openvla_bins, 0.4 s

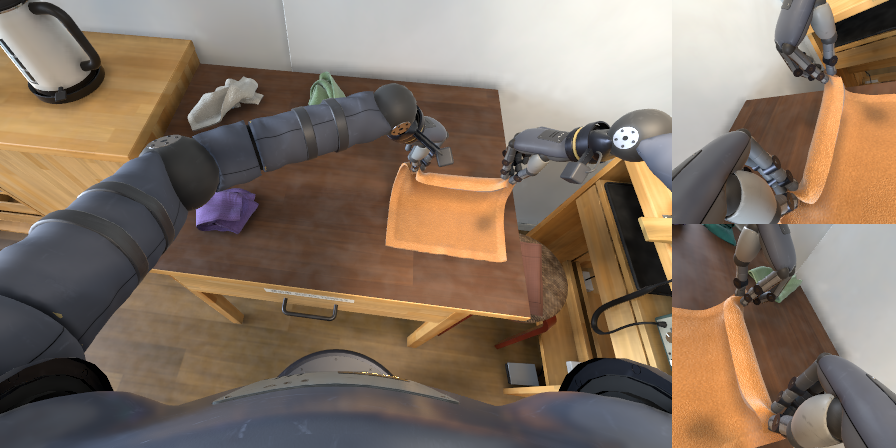R 359 -101 675, 0 46 89, -61 -70 37, 1, tips 16 37 126, 20 53 126, 2 52 126, -12 47 122, -27 49 109. L 176 -125 687, 0 47 88, -80 54 -28, 0, tips 13 -36 125, 21 -50 126, 5 -51 125, -12 -47 122, -27 -49 109. Base. Head 0 62. Camera 1458, 0 -47 -88

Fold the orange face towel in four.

125 148 122 128 128 129 0 128 128 128 128 128 128 128 128 128 128 128 128 128 128 128 125 146 123 128 129 129 0 128 128 128 128 128 128 128 128 128 128 128 128 128 128 128 128 128 128 128 128
